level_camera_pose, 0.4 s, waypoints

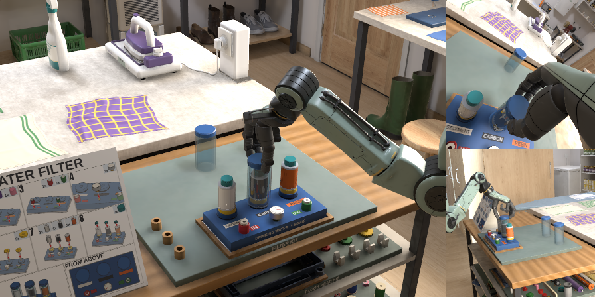R 88 747 1271, -2 100 1, -30 -1 95, 50, tips 19 23 149, 31 92 150, 8 93 150, -13 51 67. Base. Camera 927, 0 49 87, 100 0 0
R522687568498600501470499595050t500500500i500500500m500500500r500500500 B500500500

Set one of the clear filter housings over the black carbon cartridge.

R522687567500600501505499600035t503518497i499491499m500490498
